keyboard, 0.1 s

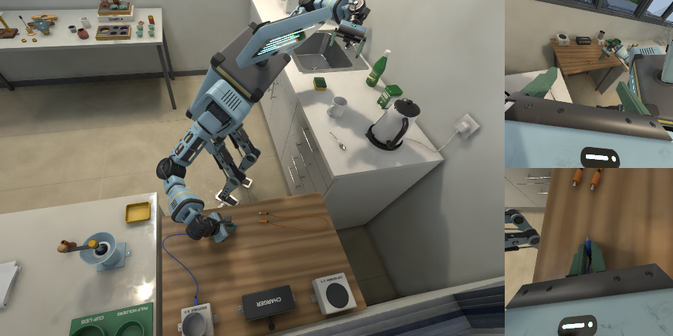R -17 1028 385, 58 76 30, 47 -1 -88, 11. L 435 550 1008, -34 39 -86, -94 -8 34, 110. Base. Camera 1044, 6 82 56, 100 -7 0

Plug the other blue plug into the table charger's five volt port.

R> d2 r9 s2 e1 x11
